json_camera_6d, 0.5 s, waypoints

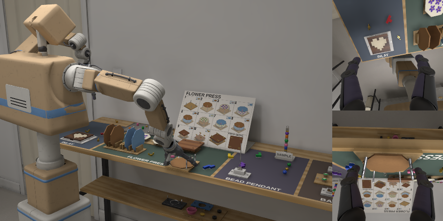R 68 236 1681, 34 55 76, -86 -14 48, 126, tips 0 -75 146, 0 74 147. L -450 -85 2009, 0 97 26, 78 16 -61, 126, tips 0 75 146, 0 -74 147. Base. Camera 692, -1 -97 -26
{"right": {"position": [0.068, 0.236, 1.681], "rotation": [-0.373, 0.822, -0.431, -0.864, -0.139, 0.483], "gripper": 0.126, "thumb": [0.000, -0.075, 0.146], "index": [0.000, 0.074, 0.147]}, "left": {"position": [-0.450, -0.085, 2.009], "rotation": [0.630, -0.200, 0.750, 0.777, 0.159, -0.610], "gripper": 0.126, "thumb": [0.000, 0.075, 0.146], "index": [0.000, -0.074, 0.147]}, "base": [0.000, 0.000, 0.000]}

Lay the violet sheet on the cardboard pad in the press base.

{"right": {"position": [0.062, 0.152, 1.724], "rotation": [-0.379, 0.804, -0.459, -0.868, -0.136, 0.478], "gripper": 0.126, "thumb": [0.000, -0.074, 0.147], "index": [0.000, 0.073, 0.147]}, "left": {"position": [-0.451, -0.085, 2.009], "rotation": [0.630, -0.201, 0.750, 0.777, 0.158, -0.610], "gripper": 0.126, "thumb": [0.000, 0.075, 0.146], "index": [0.000, -0.074, 0.147]}, "base": [0.000, 0.000, 0.000]}
